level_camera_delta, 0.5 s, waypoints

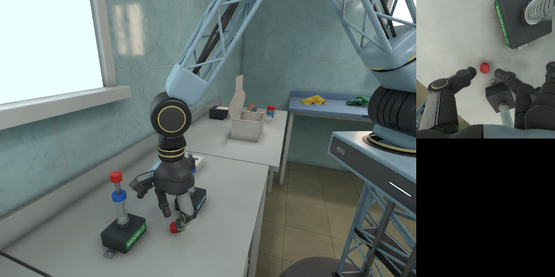R -84 394 456, -2 100 3, -67 -3 75, 39, tips 0 -32 175, 30 123 158, 0 30 178, -30 125 157. Camera 440, 1 36 93, 100 -1 0

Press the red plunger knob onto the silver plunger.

R500522500500500500502t500499501i500502499m500501501r500500500
